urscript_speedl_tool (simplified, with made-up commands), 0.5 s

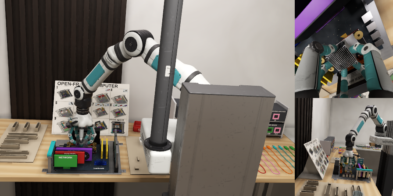R -255 742 1397, 0 100 -1, -13 1 99, 52, tips 0 -39 147, 32 -11 146, 17 27 146, -18 27 145, -33 -12 146. Base. Camera 805, 3 33 94, 100 -9 0

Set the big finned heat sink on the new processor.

speedl(in_tool([0.000, 0.000, 0.003, 0.00, 0.00, 0.00]), a=5)
rq_move(159)
set_thumb([0.000, -0.056, 0.018])
set_index([0.067, -0.019, 0.030])
set_middle([0.006, 0.058, 0.019])
set_ring([-0.003, 0.054, 0.017])
set_little([-0.068, -0.017, 0.031])
set_base([0.000, 0.000, 0.000])
